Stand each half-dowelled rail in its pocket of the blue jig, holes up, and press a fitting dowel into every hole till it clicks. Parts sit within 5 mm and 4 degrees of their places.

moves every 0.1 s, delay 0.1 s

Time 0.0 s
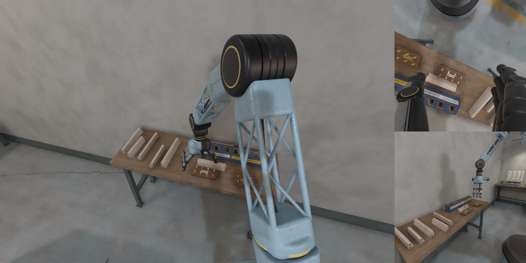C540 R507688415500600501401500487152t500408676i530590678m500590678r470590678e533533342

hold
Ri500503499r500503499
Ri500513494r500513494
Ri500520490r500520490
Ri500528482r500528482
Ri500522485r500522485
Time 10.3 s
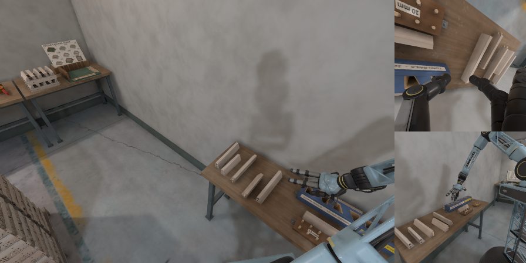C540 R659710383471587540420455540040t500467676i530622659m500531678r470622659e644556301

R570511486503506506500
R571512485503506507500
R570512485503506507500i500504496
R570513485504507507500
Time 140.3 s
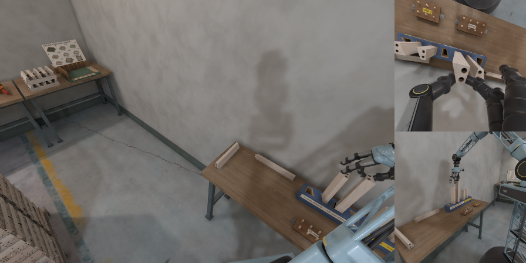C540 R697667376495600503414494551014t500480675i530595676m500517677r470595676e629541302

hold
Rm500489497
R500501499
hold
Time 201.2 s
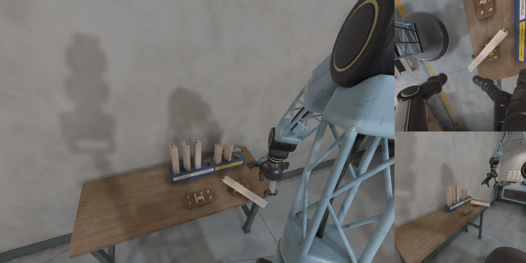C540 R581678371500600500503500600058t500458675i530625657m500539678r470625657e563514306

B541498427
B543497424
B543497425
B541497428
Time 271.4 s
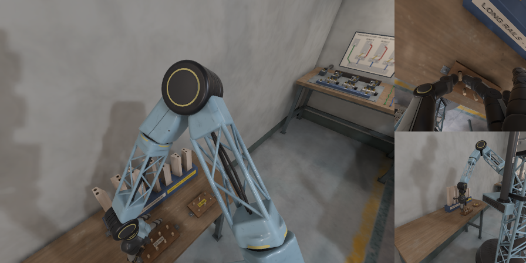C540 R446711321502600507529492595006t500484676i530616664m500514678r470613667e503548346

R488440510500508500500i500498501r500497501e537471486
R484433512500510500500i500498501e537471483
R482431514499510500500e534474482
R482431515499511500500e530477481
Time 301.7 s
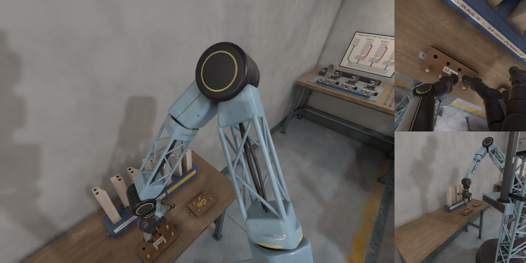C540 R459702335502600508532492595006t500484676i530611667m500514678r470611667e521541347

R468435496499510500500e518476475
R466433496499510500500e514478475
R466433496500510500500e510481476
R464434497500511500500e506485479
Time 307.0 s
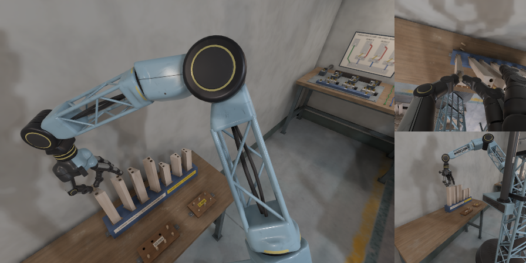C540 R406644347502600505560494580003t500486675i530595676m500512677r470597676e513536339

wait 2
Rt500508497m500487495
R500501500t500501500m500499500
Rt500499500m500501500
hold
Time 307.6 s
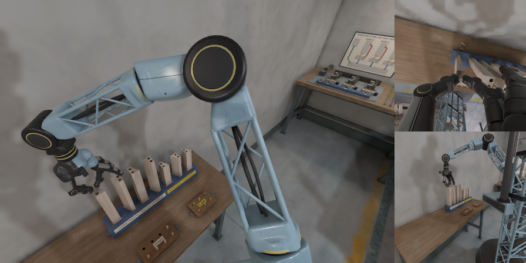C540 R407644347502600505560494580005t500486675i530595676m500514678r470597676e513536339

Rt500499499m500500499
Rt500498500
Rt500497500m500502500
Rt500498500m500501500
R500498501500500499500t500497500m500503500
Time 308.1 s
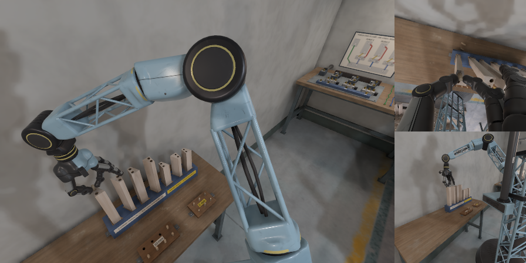C540 R407645347502600505560494580008t500483675i530595676m500515678r470597676e513536339

R500496501501501498500i500507497r500507497
R499493501t500498500i500515492m500503500r500514492e498501500
R500490500t500499501i500528481m500500501r500526482
R501489500t500503501m500496501
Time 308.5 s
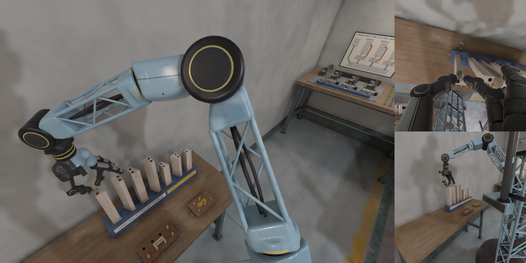C540 R407643348504600506561493579014t500481675i530605672m500518678r470606671e513536339

R501489500m500496500r500515488
R500492500t500505500m500494500
Rt500505500m500494500
Rt500505500i500501499
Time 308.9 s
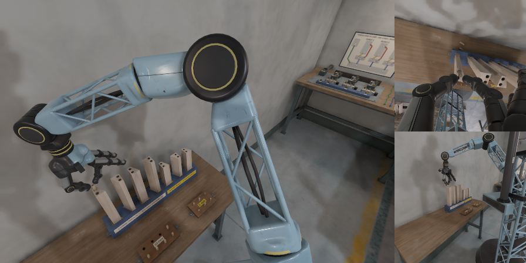C540 R407639348504600506561493579006t500484676i530624657m500513678r470624657e513535337

Rt500505500m500494500
Rt500505500
Rt500506498i500499501m500491496r500498501
Rt500514494i500495505m500478489r500493506
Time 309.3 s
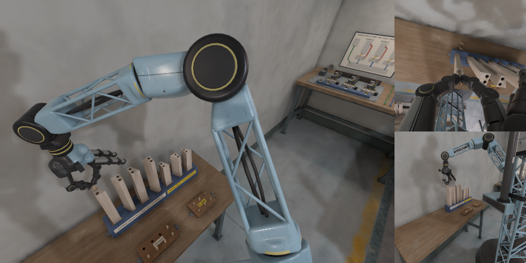C540 R407639348504600506561493579000t500489676i530624657m500509679r470624657e513535338

Rt500508496i500493506m500487494r500493506
Rt500503499i500493506m500494498r500492506
R500502500t500502499i500492506m500495498r500492506
R500506500i500492506m500495498r500492506
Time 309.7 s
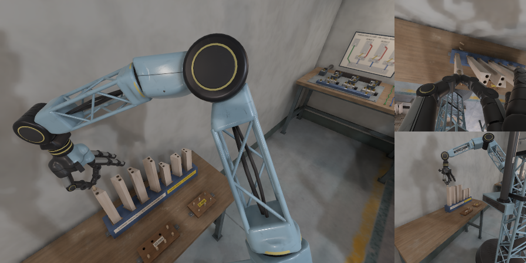C540 R407639348504600506561493579000t500489676i530618663m500508678r470616664e513535338

R500509500m500495498r500494504
R500511499t500504498m500494497
R501515499t500505497i500501499m500492497r500502499
R501518499t500505498i500504497r500505497
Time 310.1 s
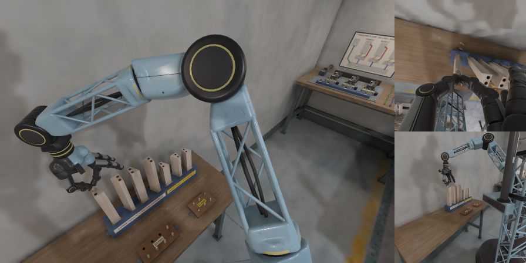C540 R406641347504600506561493579000t500488675i530611668m500507676r470610668e512536338

R501518500i500505496r500506496
R500518501t500506499i500504497r500504497
Ri500503498
hold
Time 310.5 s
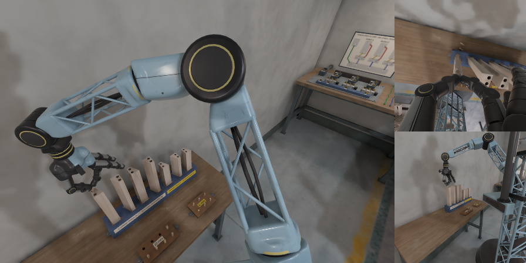C540 R406641347503600507561492579000t500489675i530615664m500507676r470615665e512536338

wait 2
R499518500
hold
R498517499e495509509
R498517499e495509509
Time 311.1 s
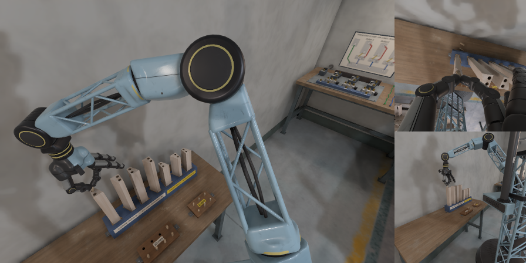C540 R405641347504600507561492579000t500489675i530617664m500508676r470616664e511536338

Re495508507
R499517499
R499517500
hold
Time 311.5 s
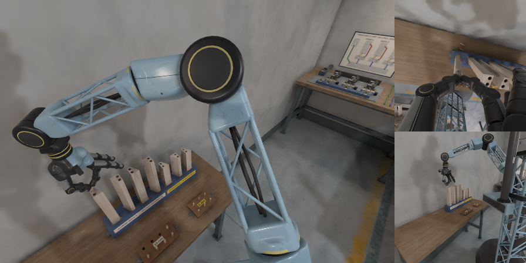C540 R405641347504600507561492579000t500489675i530617664m500508676r470616664e511537339

Rr500501499
hold
R500510500
R500506500
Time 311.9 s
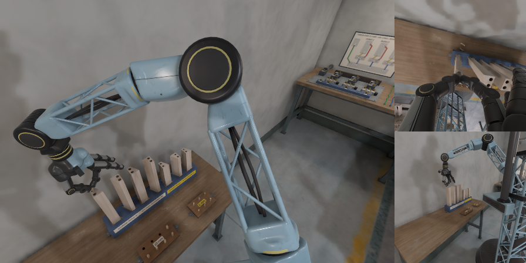C540 R405643347504600507561492579000t500489676i530617664m500508676r470617663e511537339

R500502500
R500498500
R501495500
R501491499
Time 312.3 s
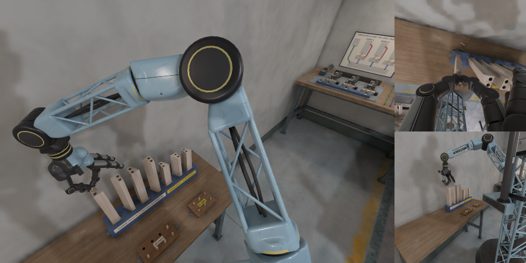C540 R405641347504600506561492579000t500489676i530617664m500508678r470617663e512536338

R502484500t500506497m500490496
R503479502t500507497m500489496r500499501
R503483503t500508497i500499500m500488495r500498501
R503493502i500499501m500487494r500498502
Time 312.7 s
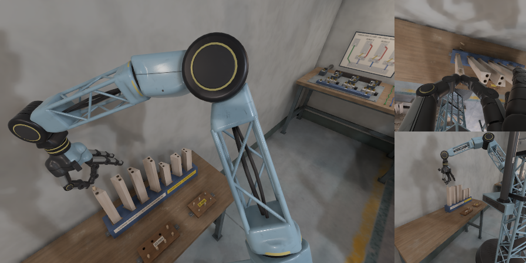C540 R406635347504600506561493579000t500489676i530617664m500507678r470617663e514534336

Rt500509496i500498501m500486493r500498502
Rt500510496i500497502m500485493r500498502
Rt500507497i500494504m500489495r500493505
Rt500502498i500492505m500496498
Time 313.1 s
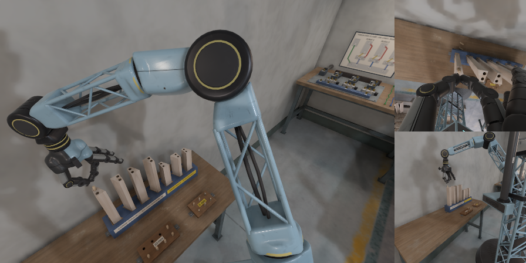C540 R407634347504600506561493579000t500489676i530614666m500507678r470614665e514534336

Ri500493505r500496502
Ri500497502
Rt500502499
Ri500502499m500496499
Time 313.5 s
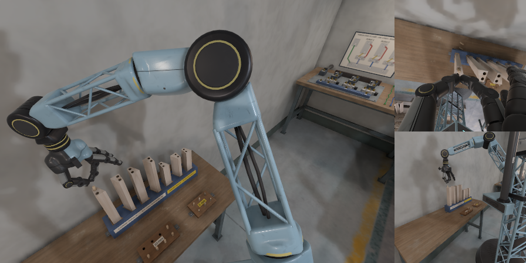C540 R407634347504600506561493579000t500488676i530609669m500508678r470609668e514534336

Ri500502498
Rr500501500
Ri500501499
Rm500497498
R507502499t500501499i500503499m500499499r500501499
R517506497500501500500t500496500i500508495m500505500r500507495
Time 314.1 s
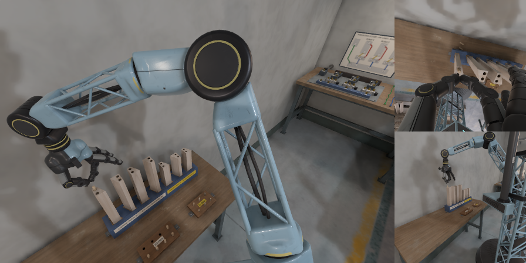C540 R407634347504600506561493579000t500488676i530610668m500508678r470611668e514534336

R534514495t500490500i500512491m500511500r500513490
R550524494500502500500t500490500i500511491m500512500r500513490e534483489
R560535494i500508493e538483489
R562542495500500500500e534486491
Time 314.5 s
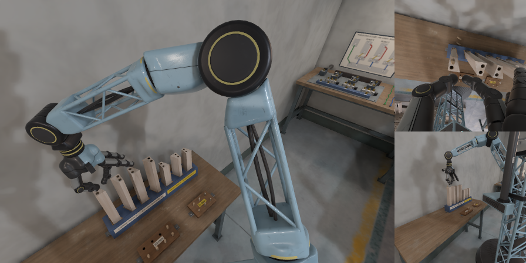C540 R422642346504600506562492578014t500480676i530622660m500518678r470623659e527527331

R556549494500498500500t500499500m500501500e525492495
R550554491500497500500e515498501
R544559490500497499500e506504508
R540562491500498499500t500501500m500499500e497509513
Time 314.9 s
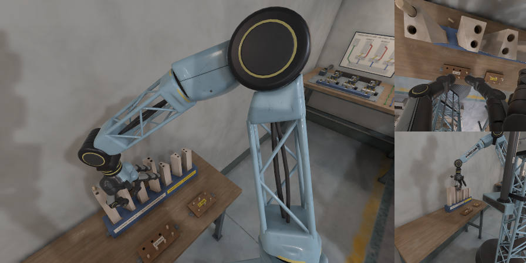C540 R442660343504600507560492579019t500478676i530624657m500520678r470624657e533525330

R537565494e491514519
R535566499m500499500e486518523
R532565503e482522526
R529563506500501500500
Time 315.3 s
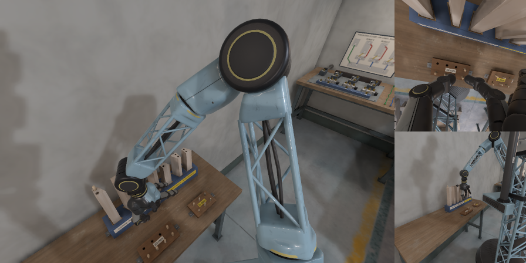C540 R457686341505600507559492581018t500478676i530625657m500519678r470624657e530531338

R523552504
R517536501500501500500
R510520499
R505509500
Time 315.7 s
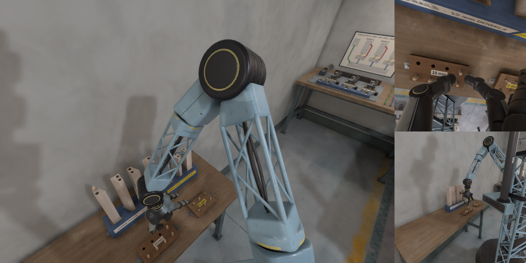C540 R468708342505600505560493580017t500479675i530625657m500519678r470624657e522540347

R501503500
R501501500e500501502
hold
hold
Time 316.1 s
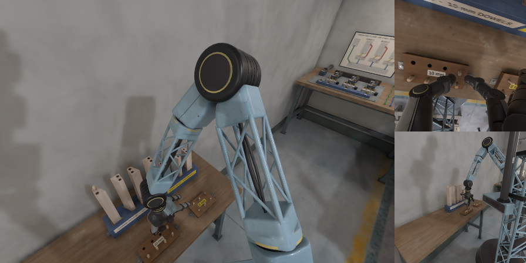C540 R468710342505600506560493580017t500479675i530625657m500519678r470624657e521541347

hold
R499506500
R499513501
R499516500
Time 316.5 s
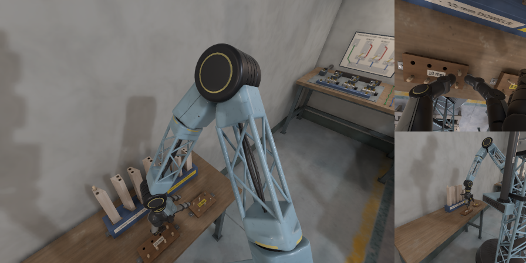C540 R468711343505600506560492580017t500479675i530625657m500519678r470624657e520541348

R500513500t500501500m500499500
R500508500t500504500m500495500
R500505500
Rt500504500m500495500
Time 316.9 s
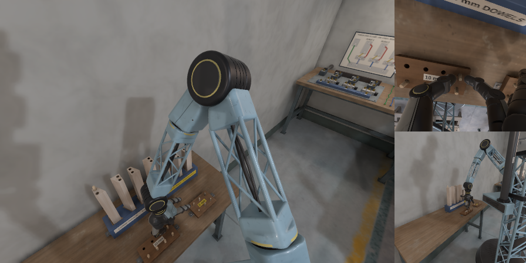C540 R468716343505600506560493580015t500479675i530625657m500518678r470624657e516545350

Rt500504500m500495500
Rt500504500m500495500
Rt500499500m500499499
Rt500501499i500497503m500496498r500498501
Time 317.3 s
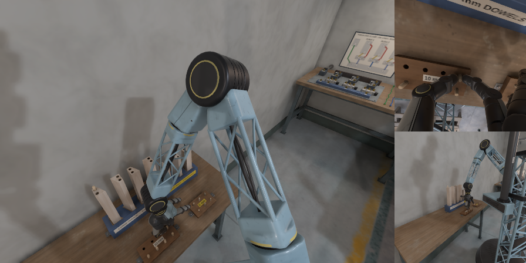C540 R468717343505600506560493580007t500483676i530625657m500513679r470624657e516545350

Ri500493506r500496504
Rt500503499m500495498r500495504
Rr500492506
R500499500i500495504m500496499
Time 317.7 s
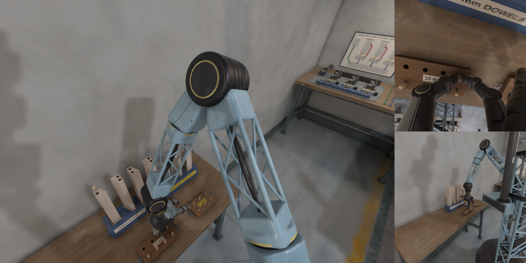C540 R468717343505600506560492580007t500483675i530619662m500513678r470620661e515545350

R500498500i500495504r500493505
R500494500r500495504
R500490500
R499482500e515489494
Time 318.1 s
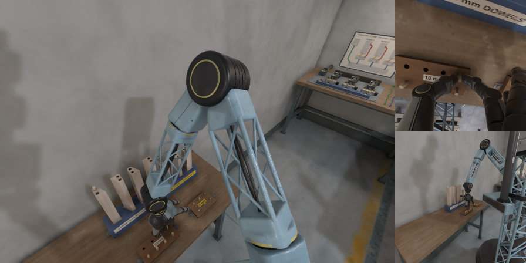C540 R468715343505600506560492580006t500483675i530614666m500513678r470613667e517544349

R498471501e522483489
R492457502500501500500e528477483
R484445503e531473479
R477437505e530474477
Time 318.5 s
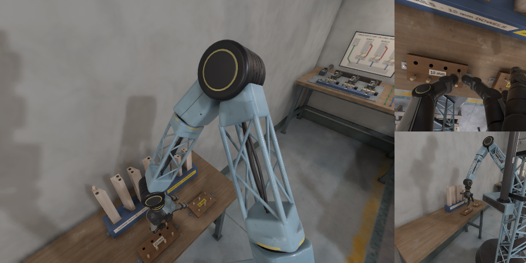C540 R467704343505600506560492579006t500483675i530613666m500513678r470611668e524537345

R474434506499501500500e527477477
R471434507e522481478
R469435507e516485480
R467435509e510488483
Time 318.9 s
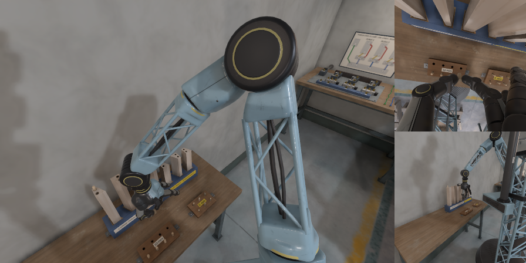C540 R455675345504600506561492579006t500483675i530613666m500513678r470611668e536526332

R466436510500501500500e505491487
R464438513e500496493
R463442517499500500500e495501500
R461450522499499500500e488507509
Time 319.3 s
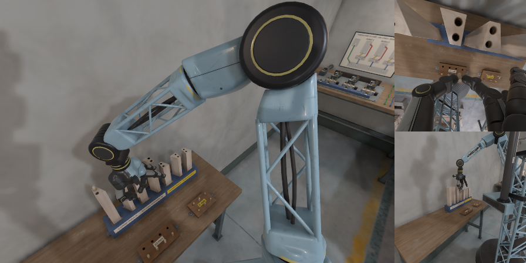C540 R443652349504600507562492578006t500483675i530613666m500513678r470611668e537523328

R459462528e480514519
R460476528500498500500
R466488526
R478498518500499500500
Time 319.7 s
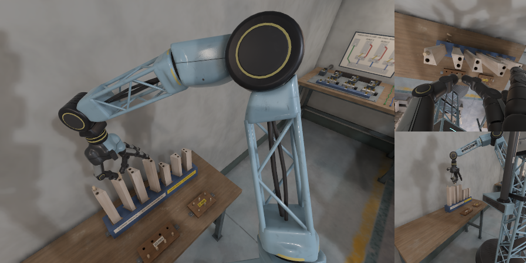C540 R426635360504600506560493579006t500483675i530613666m500513678r470611668e529529335

R492506508
R500509501
R502506499
R501503499
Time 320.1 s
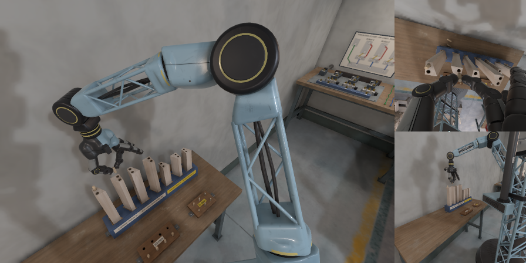C540 R422637363505600506560493580006t500483675i530613666m500513678r470611668e526531338

R501502500
R501501500
R501501500
hold
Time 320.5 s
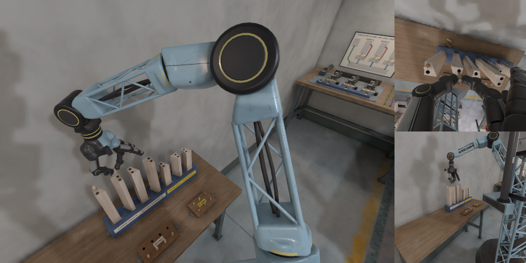C540 R423638363504600506560493580006t500483675i530613666m500513678r470611668e527531337

hold
hold
R499506501
R498512501e496506507
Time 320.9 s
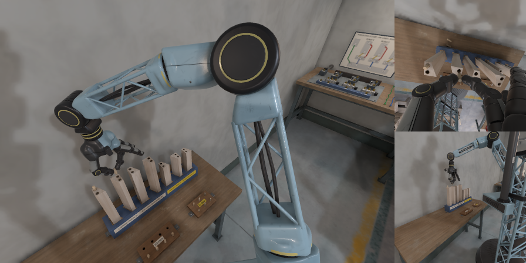C540 R423638363504600506560493580006t500483675i530613666m500513678r470611668e527531337

R499513501e497506507
R501508500e500503504
R502503499
R501502499
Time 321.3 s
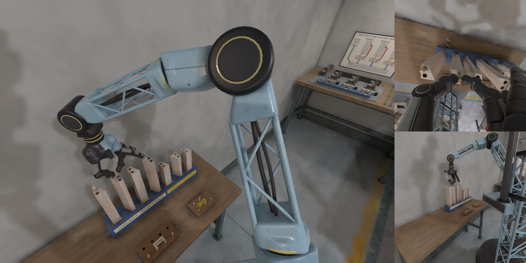C540 R423642363505600506560493580006t500483675i530613666m500513678r470611668e526533340

hold
hold
hold
R500501501t500507498i500501499m500489496
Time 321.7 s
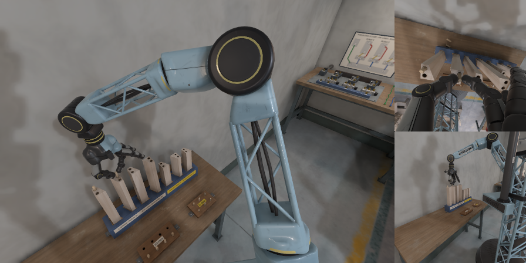C540 R423643363504600506560493580006t500483675i530613666m500513678r470611668e526533340

R500503501t500513495i500499500m500480491r500499501
R500504501t500518492i500496502m500472485r500496502
R500505501t500513494i500496503m500479490
R500503500t500504499i500500501m500493498r500499500
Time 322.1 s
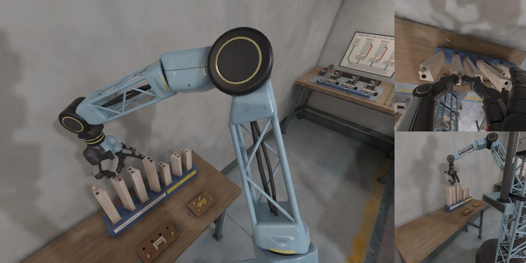C540 R422644363504600506560493580003t500485675i530610668m500512677r470608670e525533340

R500500500t500499501i500503498m500501501r500504498
Rt500498500m500501500r500504498
Rt500498500m500501500
Ri500501499m500501499
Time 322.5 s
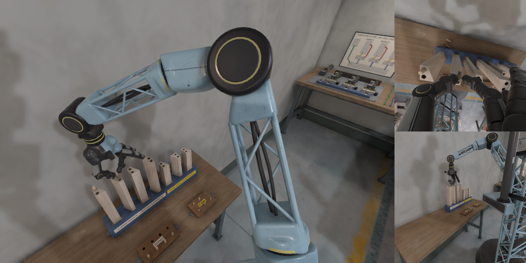C540 R422644363504600506560493580007t500483675i530612667m500514678r470611668e525533340

Rt500496500m500503500
Rt500496500
Rt500497500i500502499m500503500r500502499
R501496500t500499500i500506495m500502500r500507494
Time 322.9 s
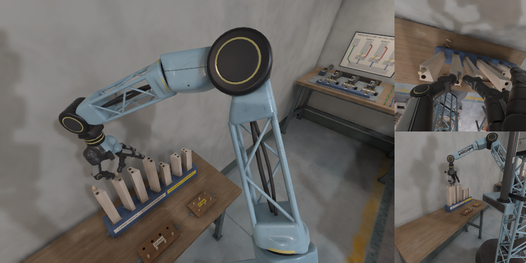C540 R422644363504600506560493580013t500480675i530613666m500516678r470611668e525533340

R501490499i500511491m500499500r500513489
R500487499t500503500m500495500
R500487499t500504500
R500491500m500495500
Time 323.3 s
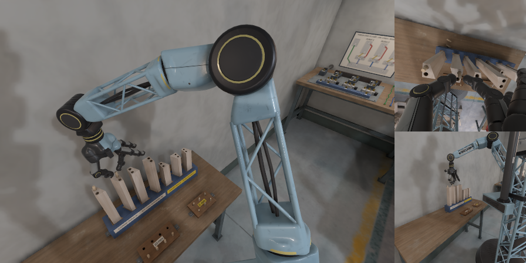C540 R422639363504600506560493580010t500481675i530624658m500514678r470619662e526532338

Rt500504501m500495500
Rt500504501m500495500
R500501500t500504500m500495500
R500503500t500505500
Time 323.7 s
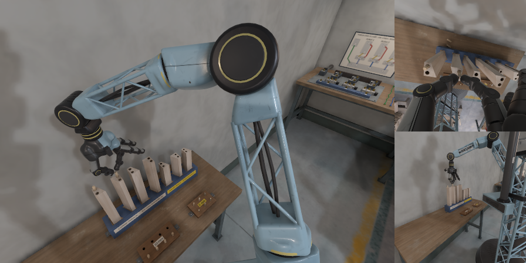C540 R423638363504600506560493580000t500485676i530624657m500509678r470620661e526531338

R500506500t500506500e499504504
R500509500t500502499m500497499e499504505
R501511500t500508496i500495504m500487494r500502498e498504505
R501513500t500504498i500493506m500492497r500497502e497504505
